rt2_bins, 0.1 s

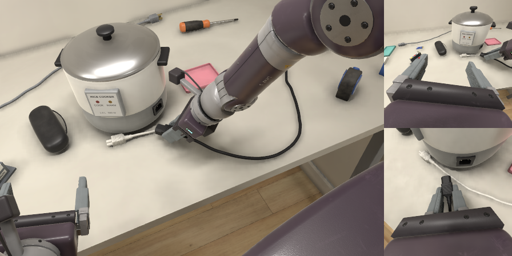R 537 -38 34, 53 36 -76, 57 -82 1, 25. L 422 228 176, 92 -25 -30, -32 -92 -22, 94. Camera 78 153 589, 59 -31 -74, -52 -85 -6

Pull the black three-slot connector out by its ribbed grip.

0 127 130 124 127 128 132 254 128 128 128 128 128 128 0
